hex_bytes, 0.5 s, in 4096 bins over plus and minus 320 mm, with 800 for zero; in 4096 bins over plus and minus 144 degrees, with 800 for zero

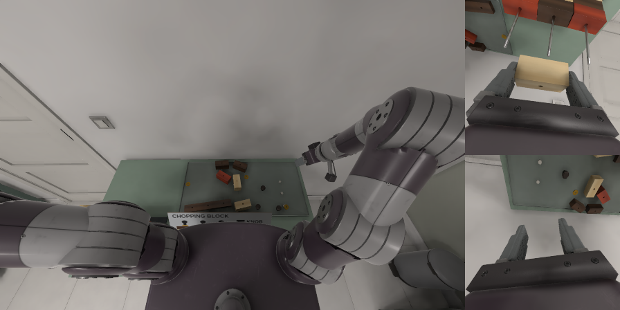R 304 587 390, -11 93 35, -95 0 -31, 56. L -506 605 171, 3 83 56, -100 4 0, 85. Base. Head 0 54. Camera 943, 0 81 58, 100 0 0

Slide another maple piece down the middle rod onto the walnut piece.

8008027FF80080080066885A82A8677F48007EF329800800800800800
